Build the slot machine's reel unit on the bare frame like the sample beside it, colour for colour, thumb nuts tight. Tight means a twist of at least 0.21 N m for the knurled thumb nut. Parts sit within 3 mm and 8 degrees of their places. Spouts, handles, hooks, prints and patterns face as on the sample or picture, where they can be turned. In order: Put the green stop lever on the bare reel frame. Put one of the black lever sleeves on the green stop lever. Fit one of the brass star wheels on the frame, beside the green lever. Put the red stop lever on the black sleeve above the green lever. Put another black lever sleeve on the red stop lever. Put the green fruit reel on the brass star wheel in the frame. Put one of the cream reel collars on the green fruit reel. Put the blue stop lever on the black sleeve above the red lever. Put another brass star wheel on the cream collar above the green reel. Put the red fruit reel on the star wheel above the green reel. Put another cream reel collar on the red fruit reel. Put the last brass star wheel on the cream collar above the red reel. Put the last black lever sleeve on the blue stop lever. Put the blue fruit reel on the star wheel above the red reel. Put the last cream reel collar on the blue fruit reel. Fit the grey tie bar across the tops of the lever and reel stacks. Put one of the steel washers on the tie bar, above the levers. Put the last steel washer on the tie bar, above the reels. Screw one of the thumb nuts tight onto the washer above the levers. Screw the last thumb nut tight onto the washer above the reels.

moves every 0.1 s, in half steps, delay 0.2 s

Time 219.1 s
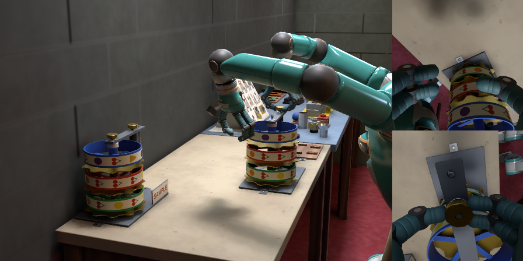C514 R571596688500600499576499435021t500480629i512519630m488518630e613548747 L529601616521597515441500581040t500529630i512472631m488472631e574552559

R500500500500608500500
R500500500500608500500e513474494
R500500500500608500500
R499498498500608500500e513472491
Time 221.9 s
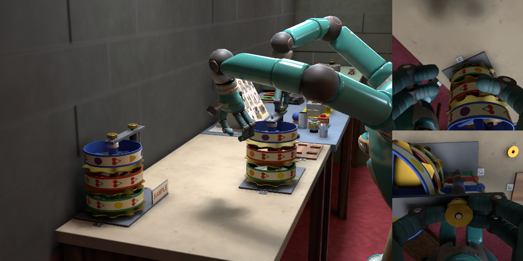C514 R571597687501600499528500596021t500480630i512519630m488518630e622531741 L529601616521597515441500581040t500529630i512472631m488472631e574552559

R500500500500390500500
R500500500500388500500m500501500
R501500502500388500500e486524512
R501500502500388500500
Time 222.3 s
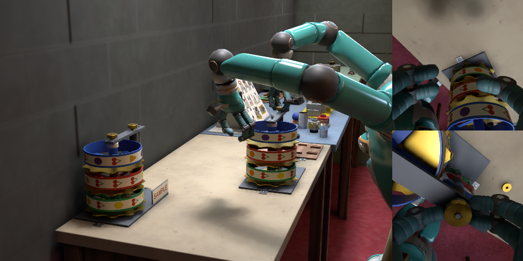C514 R571596687500600500461501592026t500477630i512521631m488520631e619536743 L529601616521597515441500581040t500529630i512472631m488472631e574552559

R500500500500388500500
R500502500500388500500e489524508
R500500500500390500500
R500500503500390500500
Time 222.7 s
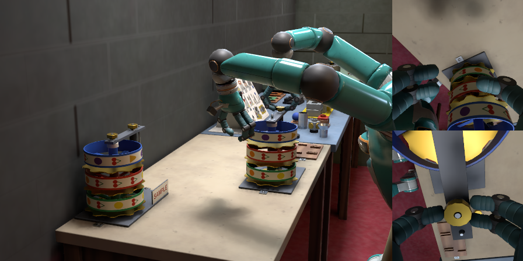C514 R571596687500600499403500524027t500477630i512521631m488521631e616543746 L529601616521597515441500581040t500529630i512472631m488472631e574552559

R501502502502388499500e489524505
R500502500500388500500m500501500
R499500498500388500500e490522502
R498500501500388500500
